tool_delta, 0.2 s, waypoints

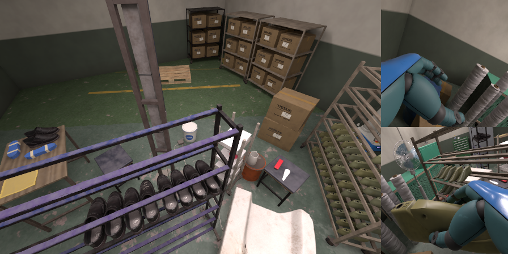R 2293 862 1050, 20 52 -83, -97 0 -24, 47, tips 14 17 124, 22 77 125, 5 81 125. L 2613 803 958, -68 36 -64, -67 3 74, 68, tips 15 -5 124, 21 -88 125, 4 -89 125. Base. Camera 1352, -2 68 73, 100 2 0

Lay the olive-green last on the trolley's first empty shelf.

R501499496500500500486t507539487i498475494m501484496 L500502497500500500501t500500500i500500500m500500500 B535504468
